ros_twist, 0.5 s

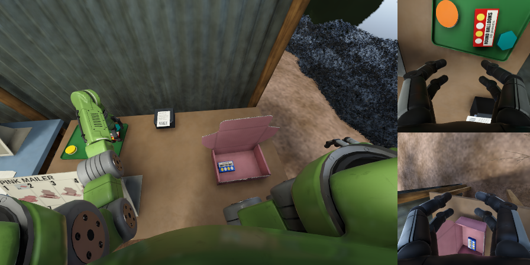R 247 -576 246, 47 -17 -87, -88 0 -47, 43, tips 18 -30 146, 18 30 147, -18 30 147, -18 -29 147. L 555 376 106, -1 -1 -100, 100 10 -2, 65, tips 19 40 147, 18 -40 146, -18 -40 147, -18 40 146. Base. Camera 100 -10 769, 52 -7 -85, -14 -99 0

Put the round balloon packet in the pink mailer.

right_twist: {linear: {x: 0.000, y: 0.001, z: 0.001}, angular: {x: 0.00, y: 0.00, z: 0.00}}
right_gripper: {position: 0.044}
right_thumb: {thumb_x: 0.000, thumb_y: 0.000, thumb_z: 0.000}
right_index: {index_x: 0.000, index_y: 0.000, index_z: 0.000}
right_middle: {middle_x: 0.000, middle_y: 0.000, middle_z: 0.000}
right_ring: {ring_x: 0.000, ring_y: 0.000, ring_z: 0.000}
left_twist: {linear: {x: 0.080, y: 0.143, z: -0.061}, angular: {x: 0.00, y: -0.01, z: 0.03}}
left_gripper: {position: 0.065}
left_thumb: {thumb_x: 0.000, thumb_y: 0.000, thumb_z: 0.000}
left_index: {index_x: 0.000, index_y: 0.000, index_z: 0.000}
left_middle: {middle_x: 0.000, middle_y: 0.000, middle_z: 0.000}
left_ring: {ring_x: 0.000, ring_y: 0.000, ring_z: 0.000}
cmd_vel: {linear: {x: 0.000, y: 0.000}, angular: {z: 0.000}}
